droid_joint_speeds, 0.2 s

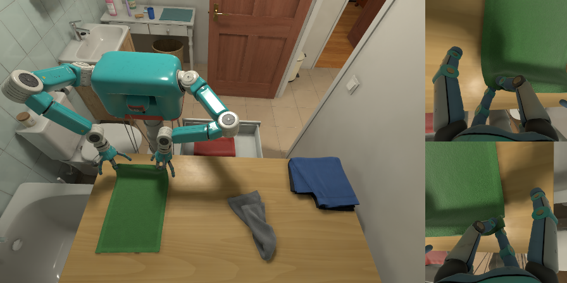R joints 120 36 -127 121 75 -30 -103, 405 -93 917, 25 17 -95, -78 -55 -30, 0, tips 0 -6 125, 76 0 122, 0 4 127, -75 0 122. L joints 75 56 -78 127 -112 72 54, 400 147 919, 24 -17 -96, 79 -54 29, 0, tips 0 8 121, 75 0 122, 0 -3 125, -75 0 122. Torso joints 449. Base. Camera 884 380 1881, -57 2 -82, -3 100 4

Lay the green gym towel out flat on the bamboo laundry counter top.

[-0.15, -0.12, 0.00, 0.12, -0.23, -0.06, 0.17, 1.00, 0.000, 0.000, 0.000, 0.000, 0.000, 0.000, 0.000, 0.000, 0.000, 0.000, 0.000, 0.000, -0.06, -0.06, -0.19, 0.12, -0.07, -0.03, 0.04, 1.00, 0.000, 0.000, 0.000, 0.000, 0.000, 0.000, 0.000, 0.000, 0.000, 0.000, 0.000, 0.000, 0.003, 0.000, 0.000, 0.00]
